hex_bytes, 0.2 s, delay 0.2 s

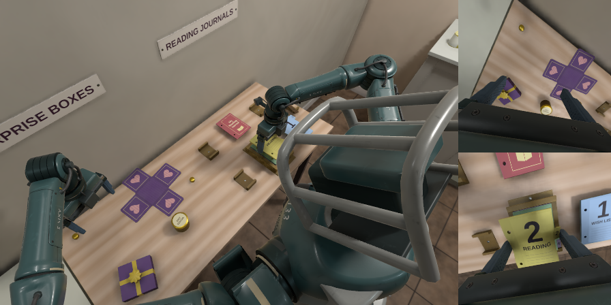R 138 735 561, 1 100 1, 68 -1 73, 94. L -366 637 261, -1 100 1, 39 0 92, 110. Base. Camera 822, -1 82 57, 100 1 0

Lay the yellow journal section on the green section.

7FB80B82C80080080024D800800800800800800000800800800
